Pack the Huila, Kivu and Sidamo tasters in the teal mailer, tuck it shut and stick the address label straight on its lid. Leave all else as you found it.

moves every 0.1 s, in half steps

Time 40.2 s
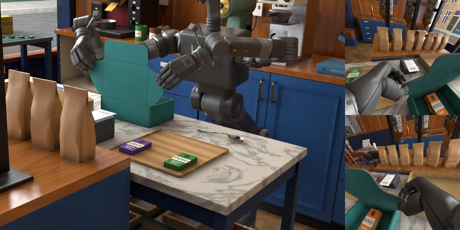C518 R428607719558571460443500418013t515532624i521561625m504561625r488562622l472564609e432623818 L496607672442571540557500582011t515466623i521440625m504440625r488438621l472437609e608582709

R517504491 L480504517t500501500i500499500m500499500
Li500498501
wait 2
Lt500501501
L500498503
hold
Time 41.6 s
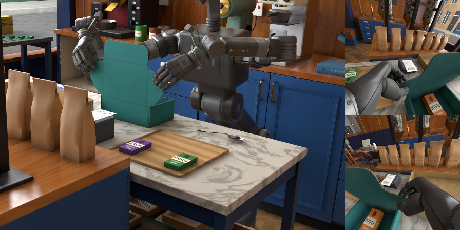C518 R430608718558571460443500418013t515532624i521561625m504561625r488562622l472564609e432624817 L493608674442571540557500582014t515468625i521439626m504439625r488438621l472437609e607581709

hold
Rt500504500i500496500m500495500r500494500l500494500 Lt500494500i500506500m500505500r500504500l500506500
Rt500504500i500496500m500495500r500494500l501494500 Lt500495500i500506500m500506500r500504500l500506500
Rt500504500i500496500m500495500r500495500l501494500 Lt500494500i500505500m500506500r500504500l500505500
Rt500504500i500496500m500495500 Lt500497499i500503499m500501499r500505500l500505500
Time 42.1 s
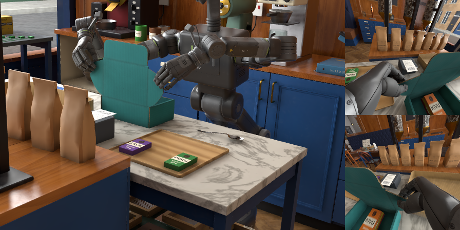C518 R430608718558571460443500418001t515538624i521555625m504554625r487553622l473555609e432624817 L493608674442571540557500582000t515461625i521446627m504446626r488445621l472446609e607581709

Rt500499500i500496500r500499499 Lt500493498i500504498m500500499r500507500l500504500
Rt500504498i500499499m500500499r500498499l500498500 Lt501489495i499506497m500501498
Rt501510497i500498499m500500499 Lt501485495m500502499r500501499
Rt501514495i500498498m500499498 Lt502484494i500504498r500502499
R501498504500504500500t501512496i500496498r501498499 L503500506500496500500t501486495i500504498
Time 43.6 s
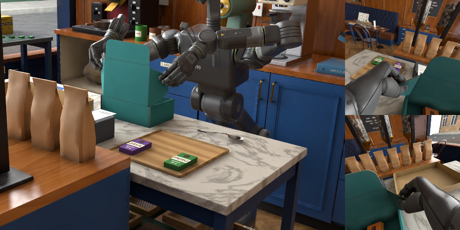C518 R436608724526569433408496460000t515540624i521554625m504553625r488552621l473551609e433631821 L497608683428569501505503600000t515461625i521448626m504447625r488448622l472449609e610568715

R541498501494544500500 L483498540497454506500i499505497r500502499
R542498497492544500500 L479500541496456507500
R548500491487540502500e531498446 L472500543490458510500e409496495
R549500487484536504500t500508497r500501500 L468502541489464511500e407518489
R545500480487526504500 L464502534490472510500e415532487
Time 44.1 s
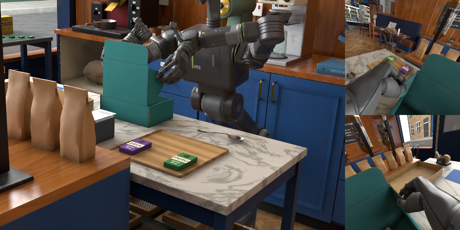C518 R445608724495562422400493500000t518540624i521558626m504553625r488550620l473551609e439632810 L492608691429563468465508593000t516461625i520446627m504448624r488450621l472449609e592566714

R538500478492516503500 L468502527494482509500e431532491
R528498483496506501500t495507498i499488497m501497499 L476500519
L485500513500500503500t496489497i500511496
R514498494
Rt493507497m501494497 L490498510
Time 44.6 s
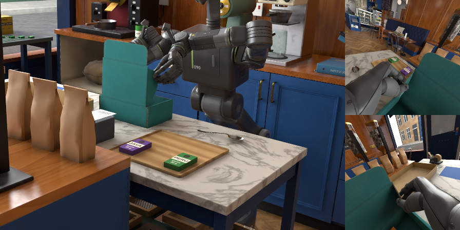C518 R448608721486559420401492511004t520540624i520563628m504556626r488551621l473551609e442631805 L489608693431559458454509588001t518460625i520442627m504447624r488450621l472449609e583569713

hold
R517504503499492501500 L497504517500508500500t495490496i501512495
R524512515497492503500t492507497i501485495 L506512531496508501500e504528487
R530520527494490506500 L516520541494510503500e510544482
R533526529494490506500 L519526544493510504500e510554476
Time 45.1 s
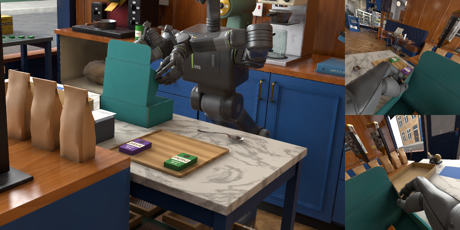C518 R450609724486557419401490510004t516540624i521562627m504556626r488551621l473551609e442633807 L491610696430557458455511589002t518458624i521438628m503445625r488450621l472449609e584573711

R531530531494488506500 L520532542493510504500t494492497m501504498e511556480
R530534529497488506500 L520536539494508503500e507558482
R526538531499490504500t497508497 L520540537496508501500e504548487
R523540528501492504500 L519544532497508497500e507546487
R520542525503492503500 L520546528499510496500e510552490
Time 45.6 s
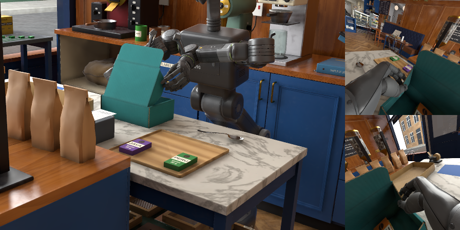C518 R455617733486553416401486507005t514538624i522562627m504554625r488551621l473551609e440640815 L497618704426552457458515590003t514460624i523438628m504446625r488450621l472449609e586585708

R514546523506490503500t500509497i498485495m500497499 L519550524501510493500t499491497i498517495e513550490
R509542520507490501500 L519548518503508491500e517544491
R504542518510492501500 L517548514e517548491
R504530513t501511497m500499500 L513534510503506494500e516542496
R504518507 L506522506
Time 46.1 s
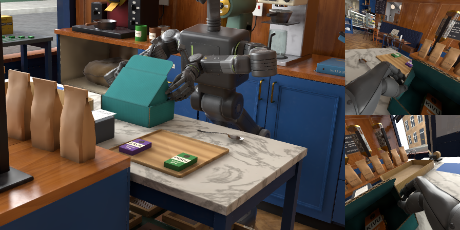C518 R456626738489555417401484503003t513537624i521558626m504552625r488551621l473551609e439645824 L502628707426555460462516591002t514461625i522440627m504447624r488451621l472449609e590596706

Lt501489496m500501499
hold
Rt502510497
Rt501507498i500491497
R503502497t500502500i500498500m500499500
R503500497t499499500i500501500m500501500r500501500l500501500
R503498497t499499500i499501500m500502500r500502500l500502500 Lt502488496i498515495m500500501r500499501
R503498500t499498500i500502500m500503500r500503500l500503500
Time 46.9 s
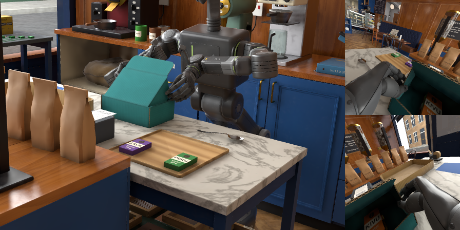C518 R457627738490556418401484502005t514537625i521561626m504554625r488552620l473551609e439645824 L502628707426555460463517591002t514462625i522441627m504448624r488451621l472449609e590596706

R501496504t500497500i500502500m500503500r500503500l500503500
R500494508503498500500t500494500i500505499m500508500r500508500l500507500
R500490511510498499500t501490500i500511499m500512500r500509500l500515500
R502486516514496497500t501486500i500514499m500512500r500513501l500518500
R510484521521490496500t501483500i500515500m500513500r500515501l500519500 L501508504
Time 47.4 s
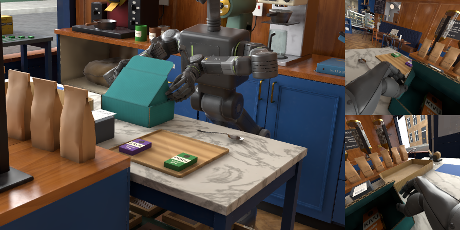C518 R457626739491559420401485500023t514529625i521569626m504564625r488561620l472564610e439644823 L502628707426555460463516591002t515462625i521441627m504448625r488451621l472449609e590596706

R512484528524482496500t501482499i500515499m500514500r500518501l499518500
R512480534527474498500t501482500i500515500m500516501r500521500l500520498
R505478538527468498500t500482500i500516500m500518501r500517501l500518496e471468524
R489474540528460500500t500484500i500515500m500520500r500519500l500516495e452446551
R475464537530456498500t500484498i500511499m500521499r500516500l500512494e440424570
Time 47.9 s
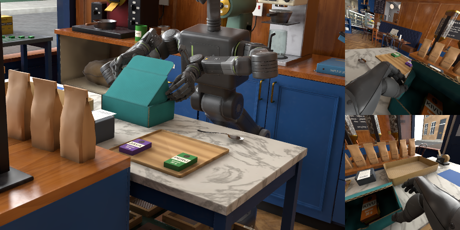C518 R459622748509576436404490474082t515498625i521598626m504592626r488593622l472597606e433636827 L502628707426555461463516592002t515462625i521442627m504448625r488451621l472449609e590596706

R468442519525464503500e448400547
R472418497524476507500i500505499r500508499e463384509
R474400480524482513500e476366485
R474392475527484515500e487358479
R483394463530480518500e504354467 L503508503503500497500
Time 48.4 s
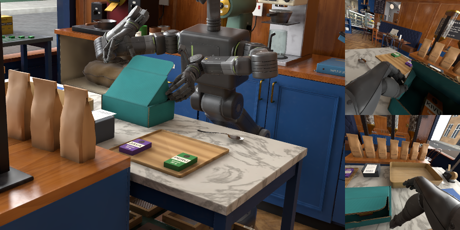C518 R452604749516589458413493452096t515488623i521606624m504606625r488607621l473601604e424608831 L502628707426555460463516592002t515462625i521442627m504448625r488451621l472449609e590596706

R500404446533478521500e522354455
R530436426533476521500e542374432 Lt502489497m500500499r499498501
R557470413530478521500e559404412
R574502410528480520500e566426410
R578516414524482518500e571446410
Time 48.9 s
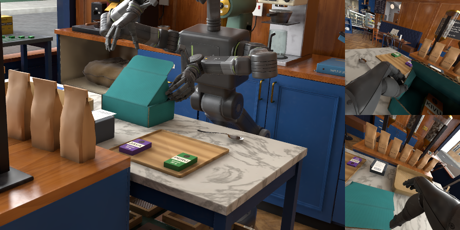C518 R458591732506599486424496435096t515488623i521606624m504607625r488607621l473601604e434580814 L502628707426555460463516591002t515461625i521442627m504448624r488451621l472449609e590596706

R573526426520486514500
R563530439514488511500
R545532457510494507500
R529530476
R514518491
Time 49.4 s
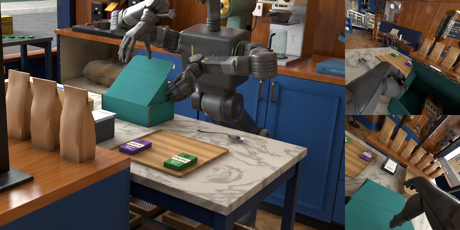C518 R471599718499600499430499429096t515488623i521606624m504607625r488607621l473601604e447577798 L502628707426555460463516591002t516462625i521442627m504448624r488451621l472449609e590596706

hold
hold
hold
R501502507 L500508503t501495498i500507498r500499500
R503506511500502500500 L500506503t500501500i500499500r500499500
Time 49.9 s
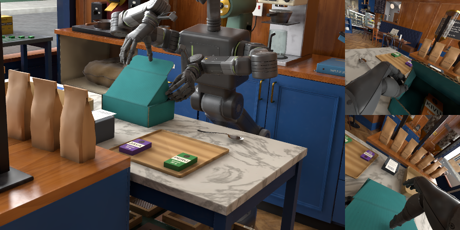C518 R472600719499600499430498429096t515488623i521606624m504607625r488607621l473601604e447577798 L502628707426555460463516591002t516462625i522442627m504448624r488451621l472449609e590596706

R506508517500504500500 Lm500499500l500499500
R506510517500504500500 L500502503t500502500i499499500m500498500r500498500l500498500
R506512517 L501500504500504497500t500502500i500498500m500497500r500497500l500497500
R507516515 L501496504501506496500t500503500i500497499m500496500r500495501l500496500
R509516514 L506492506506506491500t500508500i500491499m500490501r500490501l500487500
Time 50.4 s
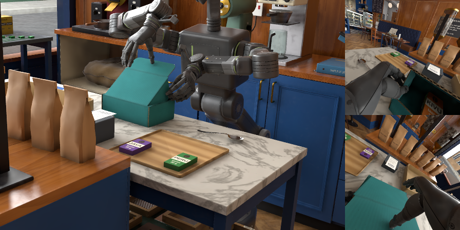C518 R474603722499600499428498430096t516488623i521606624m504607625r488607621l473601604e445579799 L502628708426557463466516593009t516465625i521438627m504444624r488446621l472445609e591596706

R509516514 L509486508510506487500t500512499i500489498m500487501r500488500l500483500
R507516513e494500506 L516484515511510483500t500515499i500487499m500481501r500485500l499482500
R506518511e494494509 L520482522511516480500t499517500i500486500m500485501r499483501l499485501
R506518511e494488511 L527482527511524477500t499515500i500487500m500484501r499481501l501486500
R506516511t499499500e496494507 L533478521513530476500t500510500i500492500m500491500r499485500l502491499
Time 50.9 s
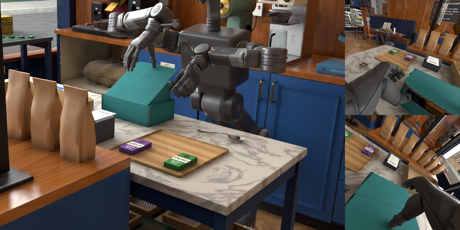C518 R475608724499600499428498430096t516488623i521606624m504607625r488607621l473601604e444579801 L507625712433571478480512597055t515488625i521417626m504419626r488421622l472419610e598591706

R506518511e493502507 L542476505512540473500l501492499
R507518510t498500500 L542472488511546474500
R507518510 L525478471501552482500m500499500
R504520510 L502490460490556490500
R501520510 L488500452482562496500
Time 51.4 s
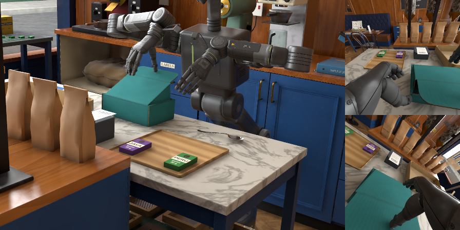C518 R477612726499600499428498430096t515488623i521606624m504607625r488607621l473601604e443580802 L513621708442581505523511597060t515491624i521416626m504416625r487415621l472413609e622590711

R501520510 L483502446477568497500
R504518510 L480502446476570496500e528510511
R504518510 L476500448474570492500e501490501
R503518508 L470500454476566490500e477482492
R501516507t500499500 L466498458474562489500e462486485
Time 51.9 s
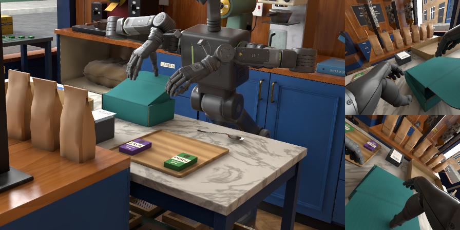C518 R478617727499600499428499430096t515488623i521606624m504607625r488607621l473601604e442582802 L508622695454587519572524565060t515491624i521416626m504416625r487415621l472413609e626591713

R501518507 L463498464473560488500
R503518508 L459498468470562482500
R504518507 L452496472469564478500
R504520507 L445498479467564476500
R501520507 L442496485466560475500
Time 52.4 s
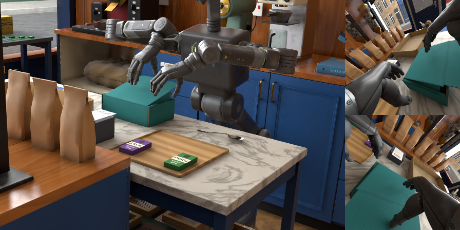C518 R479622728499600499428499430096t515488623i521606624m504607625r488607621l473601604e441585802 L497623688479597515597519514060t515491624i521416626m504416625r487415621l472413609e607591707

R501520507 L439496488464558473500
R501518507 L438496489463558472500e366472505
R503520506 L435500495463560472500
R501520504 L435508503469560478500
R501522504t500499500 L435522515477560483500
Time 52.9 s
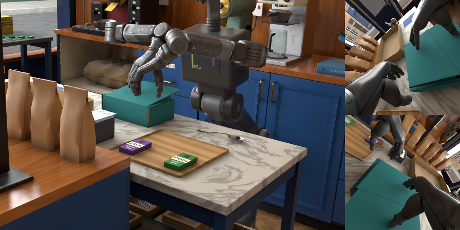C518 R479627729499600499428499430096t515488623i521606624m504607625r488607621l473601604e440588802 L482624685501600492593496463060t515491624i521416626m504416625r487415621l472413609e575587709

R501518504 L444528520486550492500
R501514504 L455528526491540497500
R501510504e499500501 L475518520497524500500
hold
L500498503500502500500
